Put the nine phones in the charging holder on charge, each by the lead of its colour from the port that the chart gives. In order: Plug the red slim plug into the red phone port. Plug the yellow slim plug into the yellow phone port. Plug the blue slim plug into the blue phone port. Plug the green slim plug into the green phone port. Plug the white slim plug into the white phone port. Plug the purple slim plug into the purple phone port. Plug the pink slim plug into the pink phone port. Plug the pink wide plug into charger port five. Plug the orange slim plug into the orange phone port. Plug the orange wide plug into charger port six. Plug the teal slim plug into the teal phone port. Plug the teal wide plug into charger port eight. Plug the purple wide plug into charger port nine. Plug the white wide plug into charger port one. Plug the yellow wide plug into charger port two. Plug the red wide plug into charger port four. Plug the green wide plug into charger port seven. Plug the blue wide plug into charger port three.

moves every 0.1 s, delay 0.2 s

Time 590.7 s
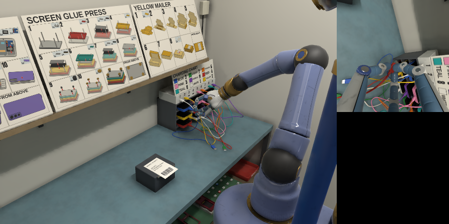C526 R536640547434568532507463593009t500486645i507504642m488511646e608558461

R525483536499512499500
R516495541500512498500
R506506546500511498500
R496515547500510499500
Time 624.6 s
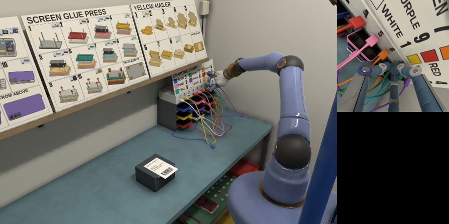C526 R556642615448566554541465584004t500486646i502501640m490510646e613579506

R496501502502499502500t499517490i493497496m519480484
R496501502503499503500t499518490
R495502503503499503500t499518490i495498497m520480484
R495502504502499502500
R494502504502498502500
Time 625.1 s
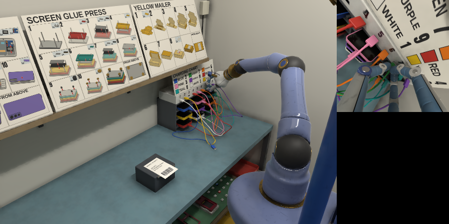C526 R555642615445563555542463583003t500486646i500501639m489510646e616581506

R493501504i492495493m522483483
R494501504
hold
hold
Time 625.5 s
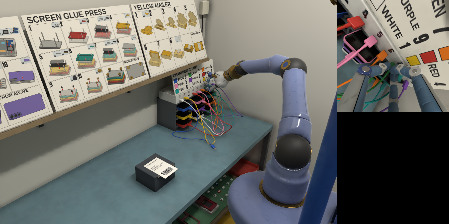C526 R554642616443560556541462583003t500486646i500500638m489510646e617582507

hold
hold
Ri494496496m517482486
Ri495497498m516481487
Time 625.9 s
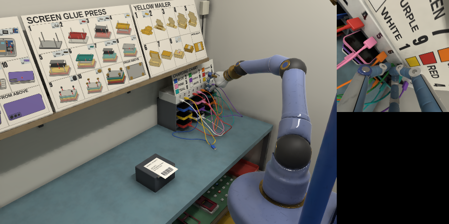C526 R554642616443560556541462583003t500487645i498499637m494511644e617582507

hold
R496503503i495497497m518482486
Rt500515492i498498499m515484488
R497502502t500511495i503501502m510487492
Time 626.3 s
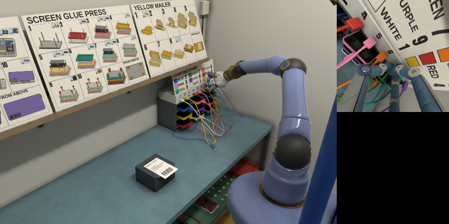C526 R554642616443560556541462583003t500487645i498499637m494511645e617582507

R499501500t500509496i505502503m508489494
Rt500506497i508504505m503491496
Rt500499500i514508508m495495500
Rt500494501i516510508m489499502
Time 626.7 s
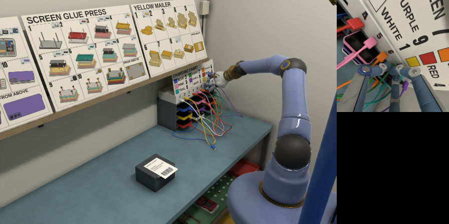C526 R554642616443560556541462583002t500487646i501500639m494512645e617582507

R499501500t500493501i512508505m488499502
R500501500i510506503m489501502
Ri510506503m491499501
Ri511506504m493499501
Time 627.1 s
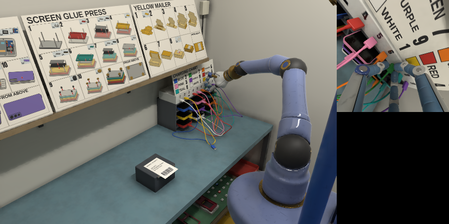C526 R554642616443560556541462583018t500480646i511506644m485511646e618582507

Ri512507504m493499501
Ri513507505
R500500500i514508505m496500501
R501500499t500501500i515509505
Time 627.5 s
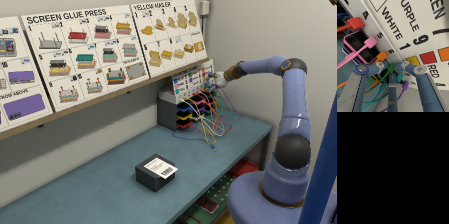C526 R554642616443560556541462583022t500479647i512507644m481509646e618582507

R502500497i515509505m498501501
R505500495i514508505m499501501
R507500494
R507500494m501501500
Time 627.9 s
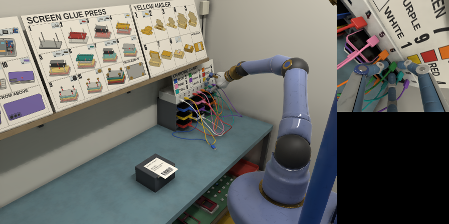C526 R556642614443560556541462583029t500480646i521512647m479510647e620581506

R507500494i501501501m502501500
R506500496i493496498m503500499
R503500497i490494497
hold
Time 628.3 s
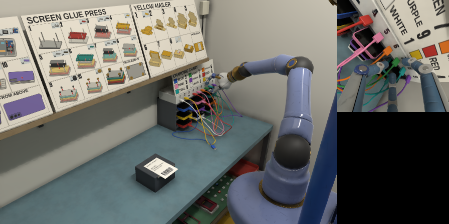C526 R559642612443560556541462583032t500480647i526515649m481511647e622580504

hold
Rm501500500
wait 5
R499499502499498501500i499499500m501499500
R497499504499497501500t500504499i494497498m505497498
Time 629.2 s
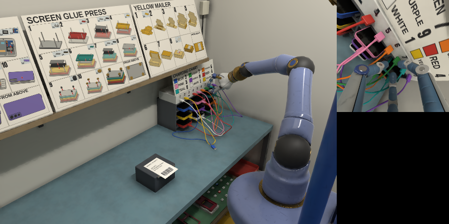C526 R559642612443560556541462583025t500480647i518510647m483510647e623580503

R496500505499496502500t500502500i498499500m502499500
R496500505500496502500t500502499i497499499m502499499
R498500503500498501500t500505498i493496497m507496497
Rt500500501i499500500m501500500
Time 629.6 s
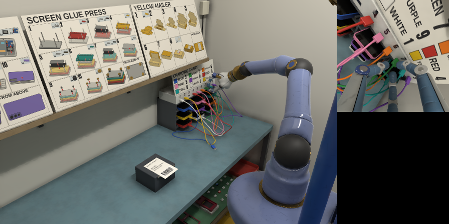C526 R558642613439560552538464585019t500483646i515509646m485509646e623584506

R500499500t500503499i496498498m504498498
Rt500499501i502501502m498501502
Rt500503501i499499502m501499502
hold
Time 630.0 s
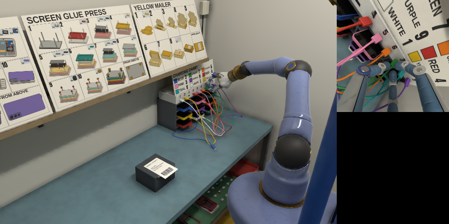C526 R558642614438559551537464586011t500485645i511507645m489507645e623584507

Rt500502500i500499500m501500500
Rt500504498i494497497m505497497
Rt500502500i499499500m501499500
Rt500503499i496498498m504498498
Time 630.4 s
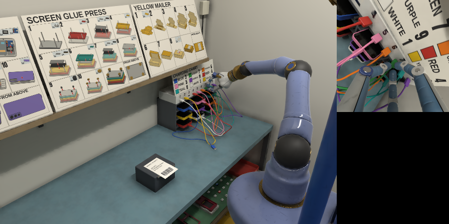C526 R558642614438559551537464586008t500488646i510506646m490506646e623584507

R499500501t500506497i492496496m508496496
R497500502t500499501i501501501m499501501
R497500502
R496501502
